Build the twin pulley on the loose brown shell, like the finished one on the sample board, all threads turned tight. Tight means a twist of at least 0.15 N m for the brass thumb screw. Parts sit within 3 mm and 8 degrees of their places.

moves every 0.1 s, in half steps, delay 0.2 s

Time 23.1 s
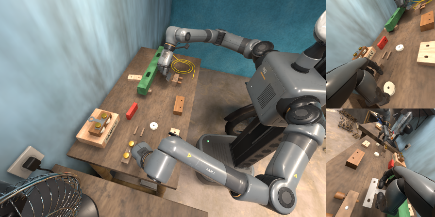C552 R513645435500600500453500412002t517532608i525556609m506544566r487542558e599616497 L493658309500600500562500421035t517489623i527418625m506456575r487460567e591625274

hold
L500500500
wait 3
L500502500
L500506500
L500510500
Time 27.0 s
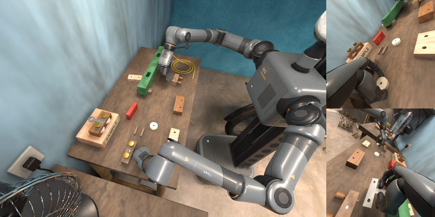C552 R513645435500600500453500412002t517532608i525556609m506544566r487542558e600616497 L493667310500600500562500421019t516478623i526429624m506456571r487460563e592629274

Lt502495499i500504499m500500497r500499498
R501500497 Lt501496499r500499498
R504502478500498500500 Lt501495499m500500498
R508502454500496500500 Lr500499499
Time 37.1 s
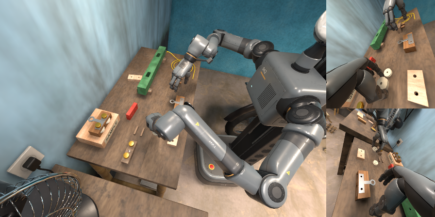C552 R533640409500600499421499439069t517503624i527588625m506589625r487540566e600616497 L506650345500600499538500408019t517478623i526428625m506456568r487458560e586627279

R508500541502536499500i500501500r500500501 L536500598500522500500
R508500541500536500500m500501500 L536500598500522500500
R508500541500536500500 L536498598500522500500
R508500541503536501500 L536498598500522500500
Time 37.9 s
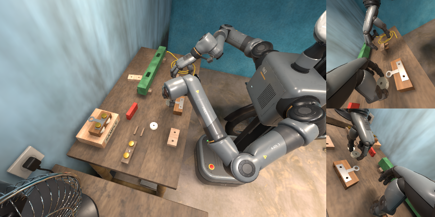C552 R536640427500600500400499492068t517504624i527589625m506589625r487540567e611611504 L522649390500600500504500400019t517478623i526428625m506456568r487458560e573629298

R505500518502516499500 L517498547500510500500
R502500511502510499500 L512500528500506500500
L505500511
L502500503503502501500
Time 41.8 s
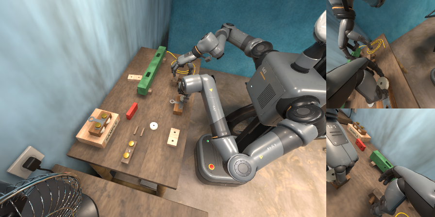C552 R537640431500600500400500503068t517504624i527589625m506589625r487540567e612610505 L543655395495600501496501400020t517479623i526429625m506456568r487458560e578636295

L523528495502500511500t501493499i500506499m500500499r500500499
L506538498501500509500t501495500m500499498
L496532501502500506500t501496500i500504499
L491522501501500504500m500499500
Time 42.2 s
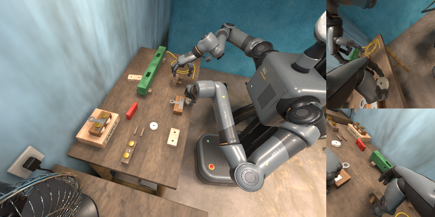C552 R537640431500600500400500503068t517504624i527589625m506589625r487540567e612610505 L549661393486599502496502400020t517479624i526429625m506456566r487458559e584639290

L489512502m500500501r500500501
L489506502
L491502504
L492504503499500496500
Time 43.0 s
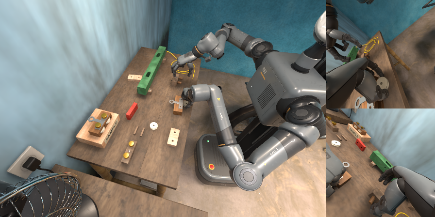C552 R537640431500600500400500503068t517504624i527589625m506589625r487540567e612610505 L545664394490600502496502400020t518479624i526429625m506455567r487458560e583640291

L489496502496500491500
L488496503497500492500
L485498503498500494500
L485498503499500496500
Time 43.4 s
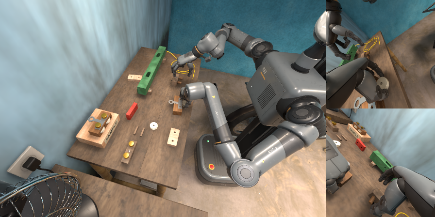C552 R537640431500600500400500503068t517504624i527589625m506589625r487540567e612610505 L543664395497600500496500400020t518479624i526429625m506455567r487458560e580639294

L492498503499500496500
Lt500495499m500501501
hold
hold
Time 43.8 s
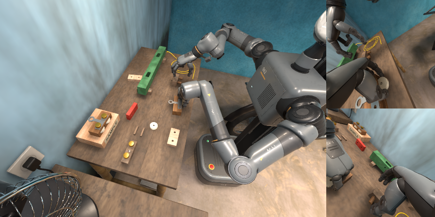C552 R537640431500600500400500503068t517504624i527589625m506589625r487540567e612610505 L541663395499600499496499400020t517479624i526429625m506456567r487458560e579638296

L496500501500494500500
L489500502500488500500
L488500503501488502500
L489498502501490502500
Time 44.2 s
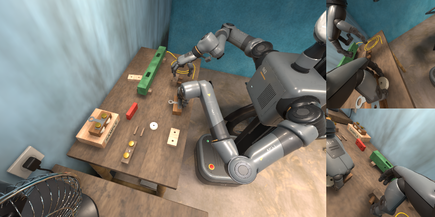C552 R537640431500600500400500503068t517504624i527589625m506589625r487540567e612610505 L540663395499600499501499400019t517478623i526429625m506456568r487458560e579638296

L496498501500494500500
hold
L500500500
hold
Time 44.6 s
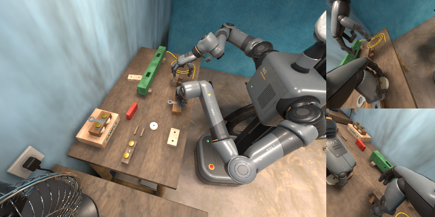C552 R537640431500600500400500503068t517504624i527589625m506589625r487540567e612610505 L539663396499600500505500400019t517478623i526429625m506456568r487458560e579638296

Lt500497500i500503500
L500500500t500499500i500501500
Lt500501500i500499500
Lt500501500i500499500
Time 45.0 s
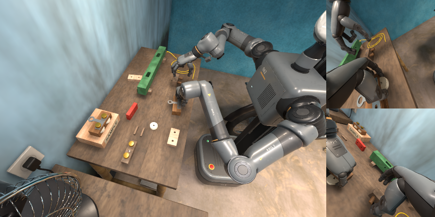C552 R537640431500600500400500503068t517504624i527589625m506589625r487540567e612610505 L539663396499600500505500400020t517479624i526428625m506456568r487458560e579638296

Lt500502500i500498500
Lt500502500
hold
hold
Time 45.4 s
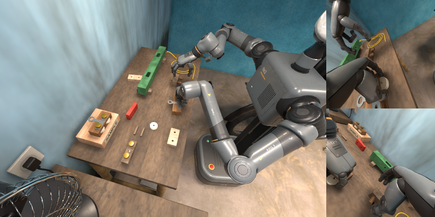C552 R537640431500600500400500503068t517504624i527589625m506589625r487540567e612610505 L539663396499600500505500400023t517481624i526426625m506456568r487458560e579638296

L502500499
L509502499500498500500
L519504499499496498500t500501500m500500502r500501502
L528506498499496498500m500500504r500501504
L529506497t500497500i500503500m500500507r500501506
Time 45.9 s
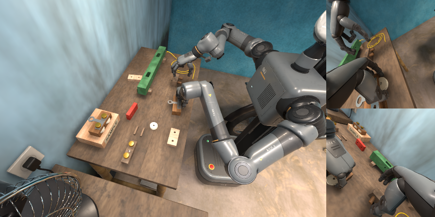C552 R537640431500600500400500503068t517504624i527589625m506589625r487540567e612610505 L541664395500600499507499400024t517482624i526426625m506456569r487459561e580639295

L521506498t500491500i499508500
Lt500488500i499512500
Lt500489500i499511500
Lt501497499i500504499m500500499
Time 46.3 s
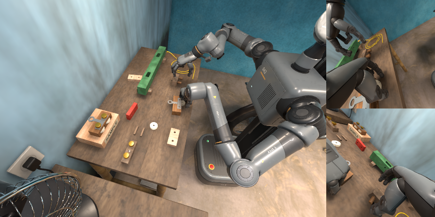C552 R537640431500600500400500503068t517504624i527589625m506589625r487540567e612610505 L545665395500600499508499400010t517473624i525435625m506457575r487459566e581640294

L497498499t500501500i500502500m500499500
L496498501t499500500
L489496502t500496499i500505499m500500499
L484494501t500499500i500502500m500501500
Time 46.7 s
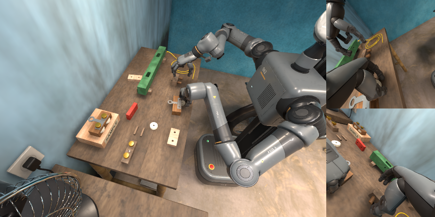C552 R537640431500600500400500503068t517504624i527589625m506589625r487540567e612610505 L544665395500600499508499400008t517471623i525438625m506456575r487459566e581640294

L482494502t501499500i500502500
L482496502t501495499i500504499m500500499r500500499
L485496503t500500501i500499500m500499500r500500501
L488496501t500496499i500504499r500500499
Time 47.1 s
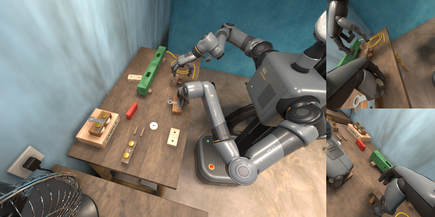C552 R537640431500600500400500503068t517504624i527589625m506589625r487540567e612610505 L541664396500600499508499400003t517468623i525441625m506457574r487459566e579639295

L490498499t499501501i500497501m500500501r500500501
L491498501
L494500502
L497500499t499503500i500496500
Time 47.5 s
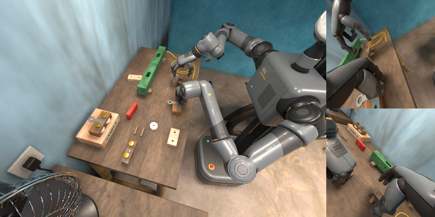C552 R537640431500600500400500503068t517504624i527589625m506589625r487540567e612610505 L538663396500600499508499400002t517467624i525441625m506456575r487459567e579638297

L511496498t500508500i501493500
L522490497t500510500
L521468498t500506500
L512448499t500501500i500498500
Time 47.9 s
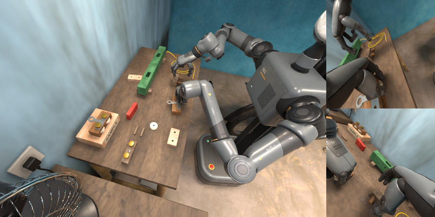C552 R537640431500600500400500503068t517504624i527589625m506589625r487540567e612610505 L541662396500600499508499400013t517475624i525434625m506456575r487459567e579638296

L507446500
L503456501
L502476499
hold
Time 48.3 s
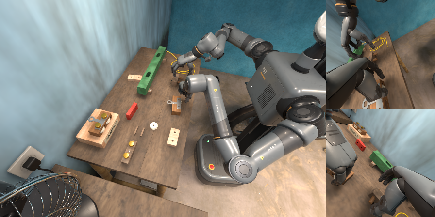C552 R537640431500600500400500503068t517504624i527589625m506589625r487540567e612610505 L542651396500600499508499400014t517475624i525433625m506456575r487459567e577634296

hold
L500500500
L496500498t500502500i500497500
L484498487t500508500i501492500
L467496469500498500500t500513500i501487500
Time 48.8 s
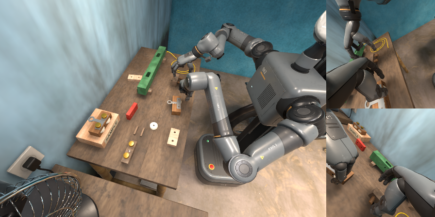C552 R537640431500600500400500503068t517504624i527589625m506589625r487540567e612610505 L541651395500600499508499400015t517476624i525431625m506456575r487459567e577634296

L449496452t500513500i501488500
L434496440502498499500
L427496433502496499500
L424494428500496500500
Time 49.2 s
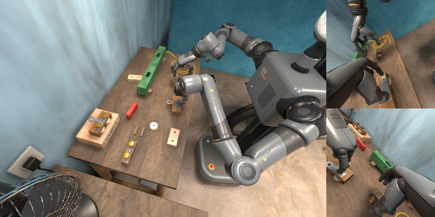C552 R537640431500600500400500503068t517504624i527589625m506589625r487540567e612610505 L531650386500600500509500400034t517488624i527419625m506456575r487459567e578632293

L422494429498496501500
L423494431
L423496431500496500500
L426500432501496502500
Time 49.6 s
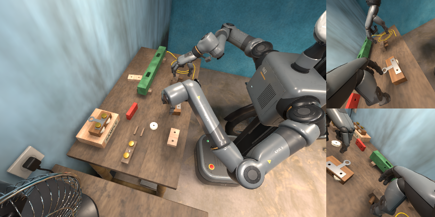C552 R537640431500600500400500503068t517504624i527589625m506589625r487540567e612610505 L513649369500600499512499401036t517490624i527418625m506456575r487459567e577629291

L439522444
L457542461500498500500
L478550481
L491546494
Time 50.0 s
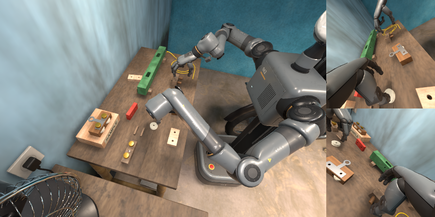C552 R537640431500600500400500503068t517504624i527589625m506589625r487540567e612610505 L501654358501600500514500401036t517490624i527418625m506456575r487459567e576628292

L500528500
hold
L500500500
hold
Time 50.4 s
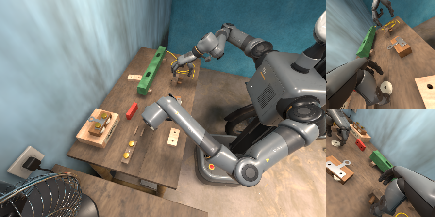C552 R537640431500600500400500503068t517504624i527589625m506589625r487540567e612610505 L500660358500600500514500401036t517490624i527418625m506456575r487459567e577630293

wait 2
L502500499
L501504497
L499508496
L499510496
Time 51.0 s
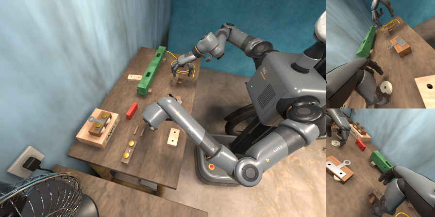C552 R537640431500600500400500503068t517504624i527589625m506589625r487540567e612610505 L500661357500600500514500401036t517490624i527418625m506456575r487459567e577630293

L499510496t500498500i500501500
L499510496t500494500i499505500m500500499r500500499
L501510497t500497500i500502500m500500501r500501500
L500510500t500498500i500502500m500501500
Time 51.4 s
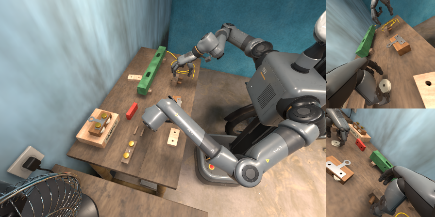C552 R537640431500600500400500503068t517504624i527589625m506589625r487540567e612610505 L500663356500600500514500401032t517487624i526421625m506456575r487459567e577631292

L500508500t500495499i499506499m500500499r500500499
L500508500t500501500i500502500m500500499r500499500
L500508500t500496500i499505500m500500499r500500499
L500510500t500502500i500497500m500500501r500500501
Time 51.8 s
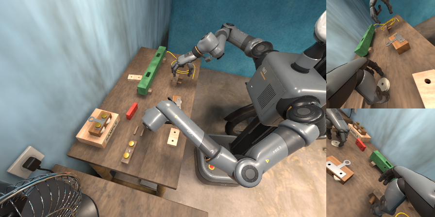C552 R537640431500600500400500503068t517504624i527589625m506589625r487540567e612610505 L500665356500600500514500401026t517484623i526425624m506456574r487460566e578632292

L500510500
L500508500i500497500
L500508500
L500500500
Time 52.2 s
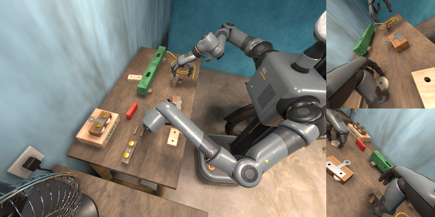C552 R537640431500600500400500503068t517504624i527589625m506589625r487540567e612610505 L500667356500600500514500401029t517485623i526422624m506456575r487460567e578632293

hold
hold
hold
hold
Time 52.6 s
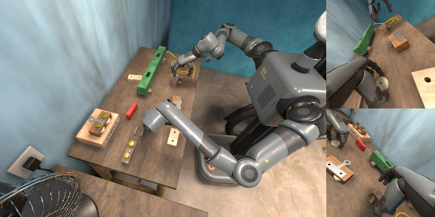C552 R537640431500600500400500503068t517504624i527589625m506589625r487540567e612610505 L500667356500600500514500401029t517485623i526422625m506456575r487460567e578632293

Li500499500
Li500499501
hold
Lt500496500i500503500
L500502500t500495500i499506500
hold
Lt500496500i500506500
Lt500496500i499506499
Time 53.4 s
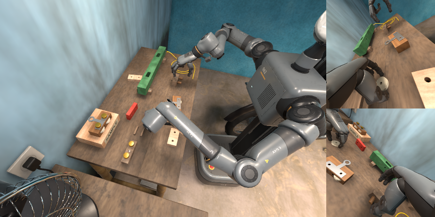C552 R537640431500600500400500503068t517504624i527589625m506589625r487540567e612610505 L500666356500600500514500401023t517481623i526426625m506456575r487460567e578632293

hold
Lt500501500i500502500
Lt500497499i499505499m500500499r500500499
Lt500493499i499508498m500500497r500500497
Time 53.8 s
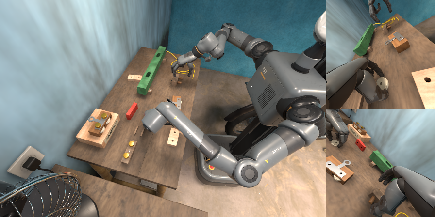C552 R537640431500600500400500503068t517504624i527589625m506589625r487540567e612610505 L500667356500600500514500401020t517480624i526429625m506456575r487460567e578632293

Lt501490499i499510498
Lt501490499m500500497r500500497
Li499510498m500500497r500500497
Lt502490498m500500497r500500497
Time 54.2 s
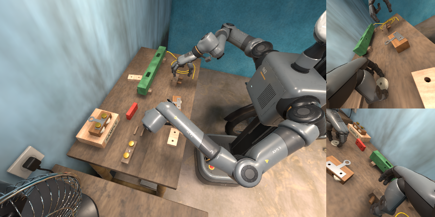C552 R537640431500600500400500503068t517504624i527589625m506589625r487540567e612610505 L500667356500600500514500401019t516479623i526430625m506456572r487460564e578632293

Lm500500497r500500497
Lm500500497r500500497
L500496500
L502476499m500500497r500499497
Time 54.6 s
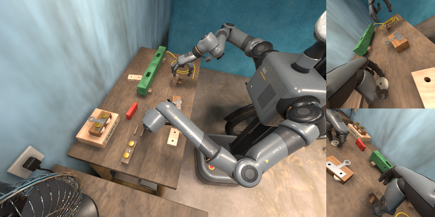C552 R537640431500600500400500503068t517504624i527589625m506589625r487540567e612610505 L500667356500600500514500401018t516478623i526430625m506456568r487460560e578632293

L504450502t502493499i499508498m500500497
L511430512t502496499i500505499
L522430529m500499500r500499501
L538446549498502501500m500500502
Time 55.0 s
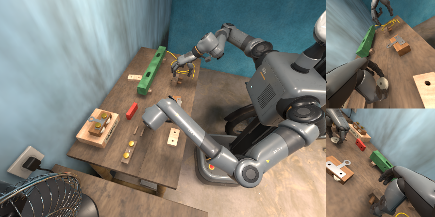C552 R537640431500600500400500503068t517504624i527589625m506589625r487540567e612610505 L501658357500600500514500401019t517479623i526430625m506456565r487459557e577629292

L549468563500504500500t501495500r500500502
L555486572500504500500m500500502
L556496573500504500500
L553500568
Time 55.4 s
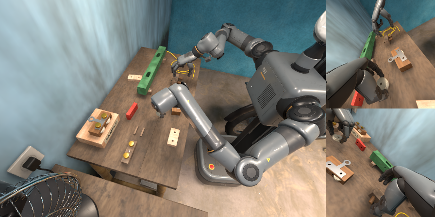C552 R537640431500600500400500503068t517504624i527589625m506589625r487540567e612610505 L511649370500600499512499401020t517480624i526430625m506456567r487458559e576629293

L545500557502504499500
L533498543
L522500529
L511500512
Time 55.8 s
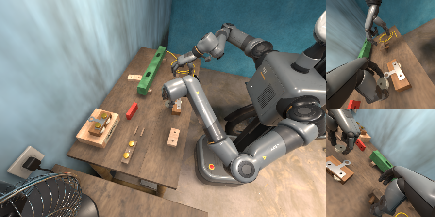C552 R537640431500600500400500503068t517504624i527589625m506589625r487540567e612610505 L521649383500600500510500400020t517480624i526430625m506456567r487458559e575631296

hold
hold
hold
hold
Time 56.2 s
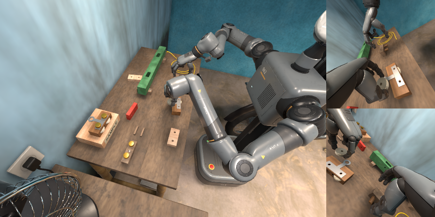C552 R537640431500600500400500503068t517504624i527589625m506589625r487540567e612610505 L522649384500600500510500400020t517480624i526430625m506456567r487458559e575631296

L523506499499500503500
L551512497500500507500
L576516495499500510500
L587520493501500509500t500493499
L578526494501500509500t500492499i499506499m500500499
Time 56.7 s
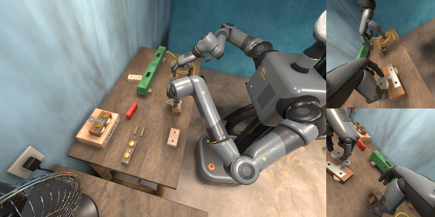C552 R537640431500600500400500503068t517504624i527589625m506589625r487540567e612610505 L529651384497600500510500400020t517480624i526430625m506456567r487458559e580635291

L557528496501500509500i499507499m500500498r500499499e536512467
L531534499501500509500t501491498i499508498m500500497r500499498
L509540499500500507500t502490498i499510498
L497538499500500507500t502494499i499507499r500500498
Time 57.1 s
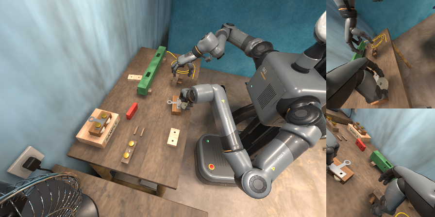C552 R537640431500600500400500503068t517504624i527589625m506589625r487540567e612610505 L544657383488599501510502401019t516479624i526430625m506456566r487458559e588638283

L493528500500500507500t502496499i500504499m500500501r500501500
L491516501m500500502r500501501
L489506502r500501502
L489504502501500497500m500500502r500500502
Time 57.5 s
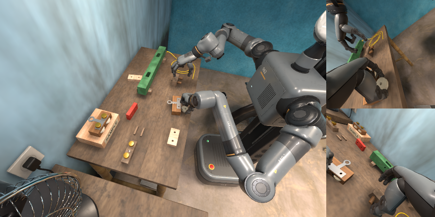C552 R537640431500600500400500503068t517504624i527589625m506589625r487540567e612610505 L542663383484599501510503401020t517479623i526430625m506456565r487458558e590641283

L491504501499500496500
L493504500498500494500
L493502500500500493500
L491498501501500490500
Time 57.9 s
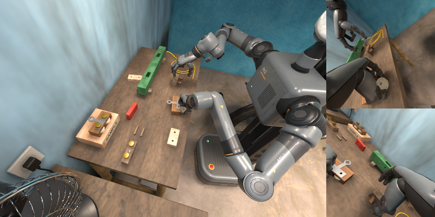C552 R537640431500600500400500503068t517504624i527589625m506589625r487540567e612610505 L541664383486599501510502400020t517479623i526430625m506456567r487458559e589641284

L490496499499500488500
L488496501499500491500
L487496502500500493500
L484496501500500493500
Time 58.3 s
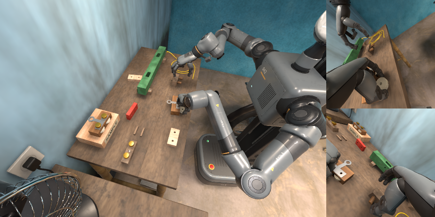C552 R537640431500600500400500503068t517504624i527589625m506589625r487540567e612610505 L539664383494600500510501400020t517479623i526430625m506456567r487458560e587640286

L486498500498500494500
L491500501
hold
hold
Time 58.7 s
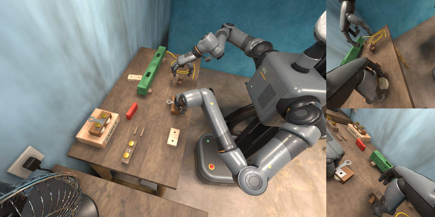C552 R537640431500600500400500503068t517504624i527589625m506589625r487540567e612610505 L536664383498600500510500400020t517479623i526430625m506456567r487458560e585639288

Lt500496500i500503500
Lt500499500i500501500
Lt500501500i500499500
Lt500501500i500499500
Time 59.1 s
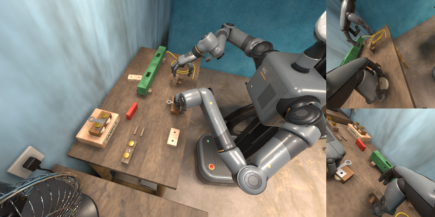C552 R537640431500600500400500503068t517504624i527589625m506589625r487540567e612610505 L536664383498600500510500400020t517479623i526429625m506456567r487458560e585639288

Lt500502500i500498500
Lt500502500i500497500
hold
hold
